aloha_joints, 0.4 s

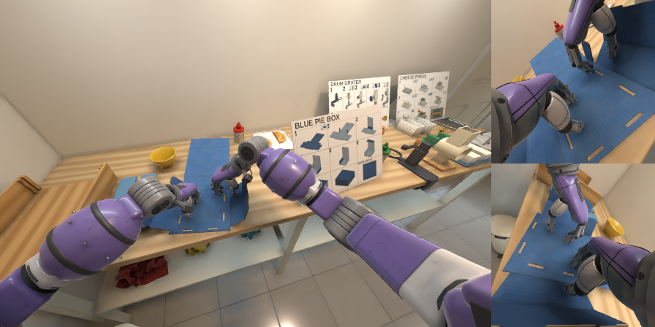R joints 64 22 -42 87 56 -76 -24, 529 -43 36, -3 -6 -100, 46 89 -7, 38, tips 15 19 125, 21 74 125, 4 71 125, -13 76 122. L joints 62 36 -57 106 32 -68 38, 510 79 17, 0 0 -100, -94 35 0, 41, tips 15 -18 124, 21 -74 125, 4 -75 125, -12 -76 121. Torso joints 470. Base. Camera 147 -20 507, 73 -18 -66, -24 -97 0
[1.085, 0.623, -1.003, 1.842, 0.553, -1.192, 0.657, 0.43, 0.015, -0.018, 0.124, 0.021, -0.074, 0.125, 0.004, -0.075, 0.125, -0.012, -0.076, 0.121, 1.114, 0.377, -0.725, 1.510, 0.984, -1.333, -0.419, 0.40, 0.015, 0.019, 0.125, 0.021, 0.074, 0.125, 0.004, 0.071, 0.125, -0.013, 0.076, 0.122, 0.470, 0.000, 0.000, 0.000]

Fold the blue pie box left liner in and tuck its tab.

[1.082, 0.610, -1.020, 1.800, 0.565, -1.198, 0.642, 0.45, 0.015, -0.020, 0.124, 0.021, -0.077, 0.126, 0.004, -0.078, 0.127, -0.012, -0.076, 0.121, 1.100, 0.411, -0.676, 1.583, 0.977, -1.331, -0.332, 0.43, 0.015, 0.018, 0.125, 0.021, 0.075, 0.126, 0.004, 0.074, 0.125, -0.013, 0.075, 0.122, 0.470, 0.000, 0.000, 0.000]
